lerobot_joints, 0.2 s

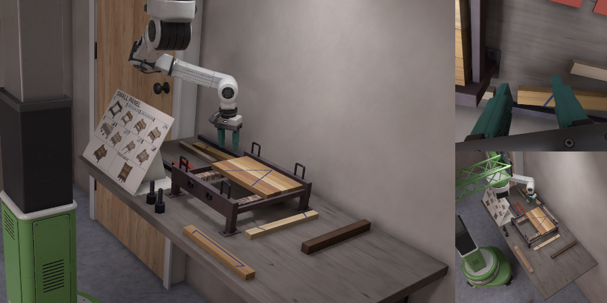R joints -78 69 112 107 -58 -71 -61, 698 112 115, 12 0 -99, -39 92 -5, 49. Torso joints 599. Base. Camera -605 -1427 842, 60 72 -35, 78 -62 8
{"j1.pos": -77.8, "j2.pos": 69.0, "j3.pos": 112.0, "j4.pos": 107.4, "j5.pos": -58.3, "j6.pos": -71.1, "j7.pos": -61.2, "grip.pos": 52, "t1.pos": 598.9, "forward.pos": 0.0, "left.pos": 0.0, "turn_left.pos": 0.0}

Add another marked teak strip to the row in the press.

{"j1.pos": -78.7, "j2.pos": 66.2, "j3.pos": 108.9, "j4.pos": 99.3, "j5.pos": -59.7, "j6.pos": -71.9, "j7.pos": -66.8, "grip.pos": 52, "t1.pos": 598.8, "forward.pos": 0.2, "left.pos": 0.1, "turn_left.pos": 0.0}
